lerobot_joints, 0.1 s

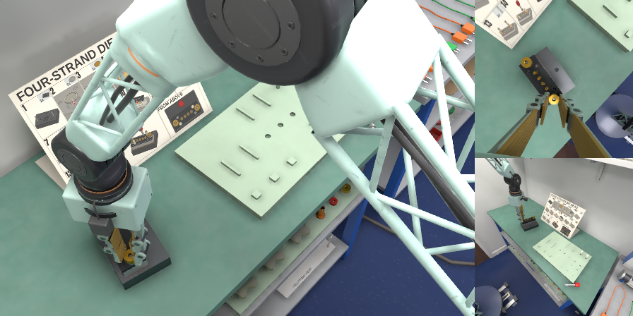R joints -12 44 104 0 32 -111, 784 166 104, 0 0 -100, -84 -55 0, 26. Torso joints 148. Camera 294 377 1041, 42 -44 -79, -72 -69 0
{"j1.pos": -12.4, "j2.pos": 43.6, "j3.pos": 103.9, "j4.pos": -0.2, "j5.pos": 32.3, "j6.pos": -110.6, "grip.pos": 15, "t1.pos": 147.7}

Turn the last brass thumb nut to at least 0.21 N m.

{"j1.pos": -12.5, "j2.pos": 43.7, "j3.pos": 103.9, "j4.pos": -0.3, "j5.pos": 32.4, "j6.pos": -89.5, "grip.pos": 0, "t1.pos": 147.8}
